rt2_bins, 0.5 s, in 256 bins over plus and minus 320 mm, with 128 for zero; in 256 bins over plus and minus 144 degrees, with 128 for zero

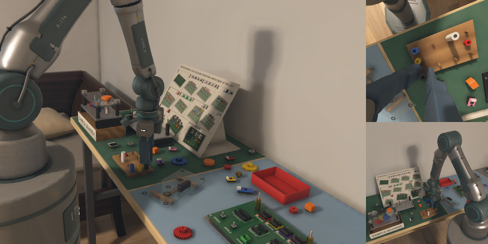R 351 258 842, 0 0 -100, 20 98 0, 16. Base. Camera 355 -786 1363, 10 93 -35, 100 -9 5

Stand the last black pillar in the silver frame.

0 128 128 133 128 128 128 229 128 128 128
